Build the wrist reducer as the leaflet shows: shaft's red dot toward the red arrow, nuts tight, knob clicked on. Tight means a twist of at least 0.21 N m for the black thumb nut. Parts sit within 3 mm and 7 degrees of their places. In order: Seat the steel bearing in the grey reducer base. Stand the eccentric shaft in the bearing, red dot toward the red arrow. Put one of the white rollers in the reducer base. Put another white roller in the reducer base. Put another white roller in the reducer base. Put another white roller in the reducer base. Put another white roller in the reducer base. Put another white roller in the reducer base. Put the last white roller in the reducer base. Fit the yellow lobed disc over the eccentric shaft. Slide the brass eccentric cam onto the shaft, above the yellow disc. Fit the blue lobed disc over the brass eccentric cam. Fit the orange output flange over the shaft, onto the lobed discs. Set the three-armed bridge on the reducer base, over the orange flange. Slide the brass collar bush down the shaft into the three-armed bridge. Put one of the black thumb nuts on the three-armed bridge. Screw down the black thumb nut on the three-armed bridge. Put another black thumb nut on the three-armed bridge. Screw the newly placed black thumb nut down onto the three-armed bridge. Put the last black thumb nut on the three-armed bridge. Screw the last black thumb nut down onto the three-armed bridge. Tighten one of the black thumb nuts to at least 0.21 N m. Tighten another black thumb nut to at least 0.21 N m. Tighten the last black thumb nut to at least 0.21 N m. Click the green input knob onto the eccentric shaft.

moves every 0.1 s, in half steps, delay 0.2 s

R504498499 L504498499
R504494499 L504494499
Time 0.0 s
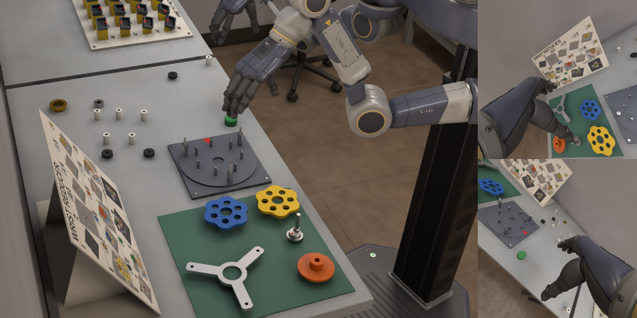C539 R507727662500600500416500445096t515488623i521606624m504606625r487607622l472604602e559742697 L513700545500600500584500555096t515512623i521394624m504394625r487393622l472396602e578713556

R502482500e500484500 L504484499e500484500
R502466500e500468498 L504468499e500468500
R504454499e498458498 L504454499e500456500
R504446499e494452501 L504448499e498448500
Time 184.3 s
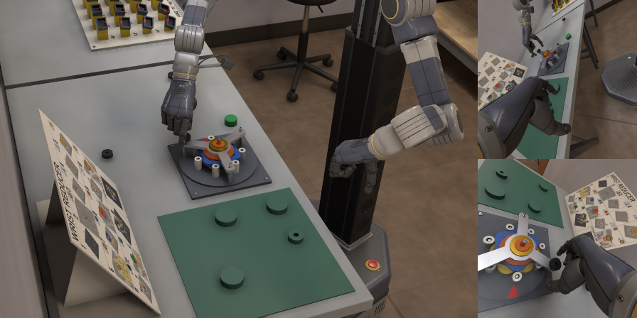C539 R475763598499600500483500401039t515509624i515584626m506544574r490540565l479539559e476721702 L571750542500600500582500443050t515498625i515410625m506456574r490459566l479461560e627736578

R481500525
R477500527i500495500
R489500535i501492500
R511500532i501491500
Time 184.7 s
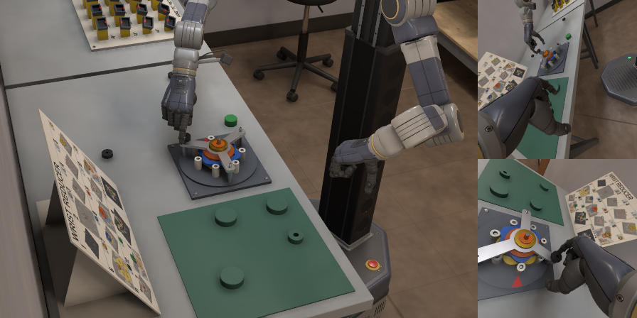C539 R474763603500600500484500401043t515509624i515590625m506544574r490540566l479539560e478722707 L571750542500600500582500443050t515498625i515410625m506456574r490459566l479461560e627736578

R530500524i502490500e508504517
R542500507e505504503
R549500489i504495500e501506485
R535502474i503502501
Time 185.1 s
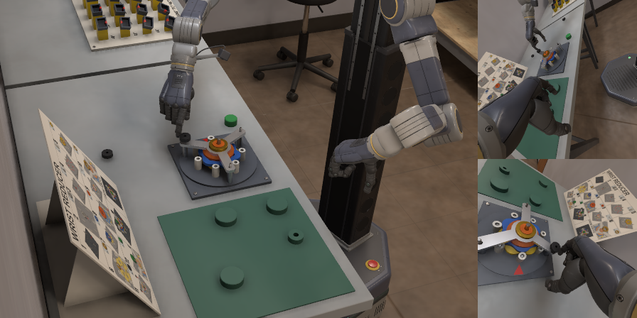C539 R473763609500600500482500402039t515509624i513584625m506544574r490540566l479539560e479723713 L570750542500600500582500443050t515498625i515410625m506456574r490459566l479461560e627736578

R513502466i501506501
R490500472i500507501
R471500482i499509500
R460500496i499509500
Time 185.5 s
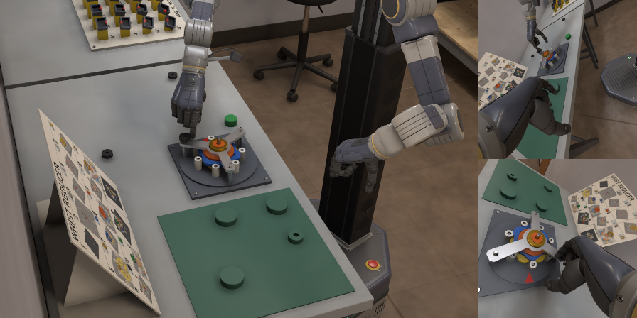C539 R481763605500600500483500401035t515509624i517575625m506544574r490540566l479539560e479724708 L571750542500600500582500443050t515498625i515410625m506456574r490459566l479461560e627736578

R454500514i498507500
R465500528
R487500535i498495500
R510500535i497492500
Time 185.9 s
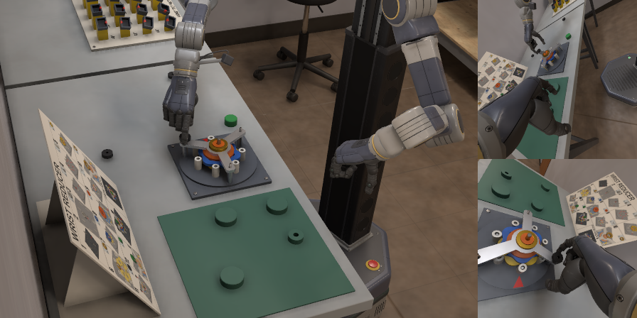C539 R474764603500600500484500401043t515510624i518591625m506544574r490540566l479539560e478722707 L571750542500600500582500443050t515498625i515410625m506456574r490459566l479461560e627736578

R530498524i498490500e508506519
R543498509i501489501e505504505
R549500491i503491501e501506487
R547502473i503496500e496504472
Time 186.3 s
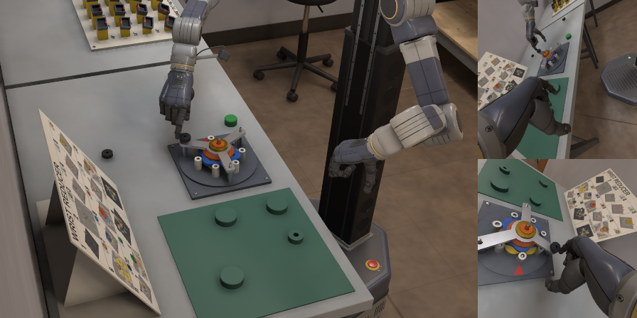C539 R473764609499600500482500402042t515509624i512589625m506544574r490540566l479539560e480724712 L570750542500600500582500443050t515498625i515410625m506456574r490459566l479461560e627736578

R521500465i502504500
R493500469i501508500
R471502478i500511501
R458500495i499512501
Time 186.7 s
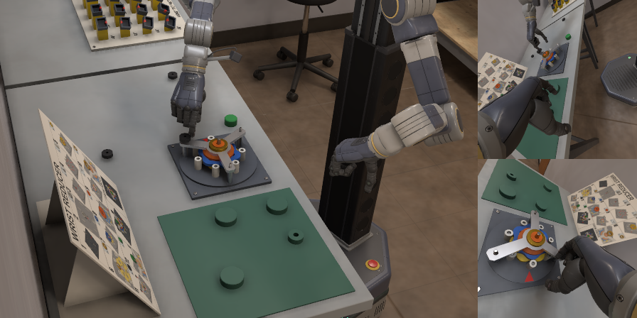C539 R481763605500600500483500401034t515509624i516574625m506544574r490540566l479539560e479724708 L571750543499600500582500443050t515498625i515410625m506456574r490459566l479461560e627736578

R452500514i498511500
R466500530
R487500535i497497500
R509500533i497493500
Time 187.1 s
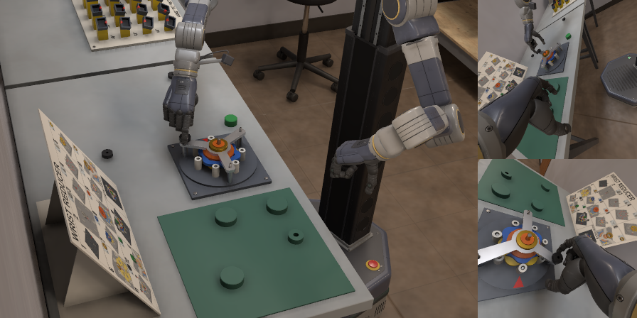C539 R475764603500600500484500401043t515510624i517591625m506544574r490540566l479539560e478723707 L571750542500600500582500443050t515498625i515410625m506456574r490459566l479461560e627736578

R530498524i499490501
R541498510i502489501e505504505
R549500489i503489501
R550502475
